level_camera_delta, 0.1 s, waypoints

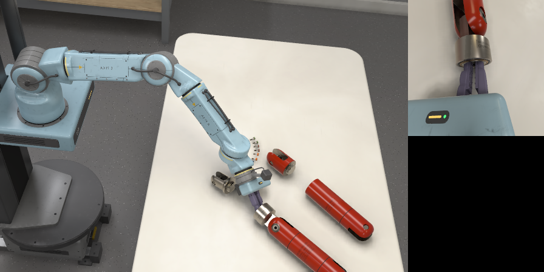R 243 1282 882, 41 51 -76, -68 -39 -62, 6. Base. Camera 1317, 5 74 67, 100 -6 0

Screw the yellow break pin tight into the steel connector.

R500501501490499510502 B500500500
